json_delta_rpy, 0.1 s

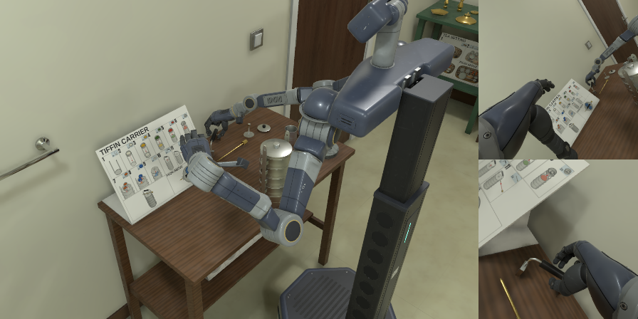R 722 12 78, 22 14 -97, 82 51 26, 28, tips 15 26 124, 23 70 126, 6 68 125, -10 40 66, -22 39 59. L 301 475 419, 41 -28 -87, -71 50 -50, 96, tips 15 28 114, 21 -121 115, 4 -122 116, -13 -122 112, -28 -118 91. Base. Camera -492 1180 1255, 53 -58 -62, -74 -67 0

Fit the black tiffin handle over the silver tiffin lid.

{"right": {"grip": 0.20, "thumb": {"thumb_x": 0.0, "thumb_y": 1.2, "thumb_z": 0.0}, "index": {"index_x": 0.0, "index_y": -1.1, "index_z": -0.1}, "middle": {"middle_x": 0.0, "middle_y": -1.5, "middle_z": 0.0}}}
